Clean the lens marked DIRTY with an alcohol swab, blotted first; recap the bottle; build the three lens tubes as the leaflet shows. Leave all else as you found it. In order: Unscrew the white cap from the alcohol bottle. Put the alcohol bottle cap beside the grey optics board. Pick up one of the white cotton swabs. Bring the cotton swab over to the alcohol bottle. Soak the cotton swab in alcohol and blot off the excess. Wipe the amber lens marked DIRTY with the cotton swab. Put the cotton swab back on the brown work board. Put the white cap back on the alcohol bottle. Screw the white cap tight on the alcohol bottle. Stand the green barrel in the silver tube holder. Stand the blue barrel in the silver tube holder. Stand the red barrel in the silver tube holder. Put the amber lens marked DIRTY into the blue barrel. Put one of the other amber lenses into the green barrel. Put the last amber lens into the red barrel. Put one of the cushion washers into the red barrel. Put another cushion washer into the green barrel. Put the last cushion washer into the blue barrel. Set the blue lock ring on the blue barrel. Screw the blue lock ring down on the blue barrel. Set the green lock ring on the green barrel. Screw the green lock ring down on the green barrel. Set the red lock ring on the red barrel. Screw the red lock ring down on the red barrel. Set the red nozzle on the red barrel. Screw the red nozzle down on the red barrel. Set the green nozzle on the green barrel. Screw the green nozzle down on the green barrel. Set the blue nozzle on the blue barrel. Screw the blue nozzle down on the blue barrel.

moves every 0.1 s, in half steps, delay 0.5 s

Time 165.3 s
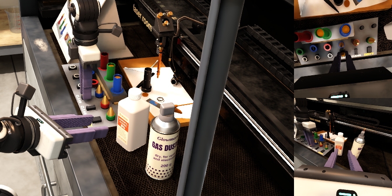C535 R483649433566537565570500429041e408609322 L468679504500600500536500407018e430602569

L509426531
L517426563
L525438588
L530458603
L529476606e458500527
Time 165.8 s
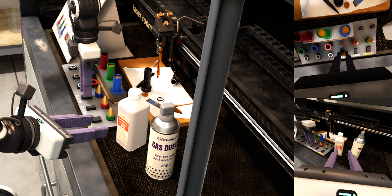C535 R483649433566537565570500429041e408609322 L468676504500600500536500407018e430600569

L523492589e468500520
L518502565e479502512
L511508537
L506508517
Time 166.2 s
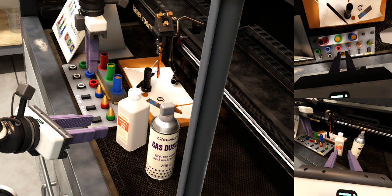C535 R483649433566537565570500429041e408609322 L472661517500600499536499407018e423597574

L503506505
hold
hold
hold
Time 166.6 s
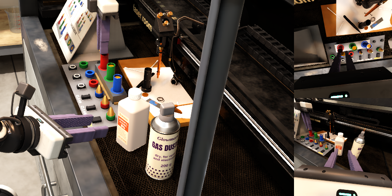C535 R483649433566537565570500429041e408609322 L477658536500600499536499407018e416597579

hold
L500508500
L500514500
L498514501
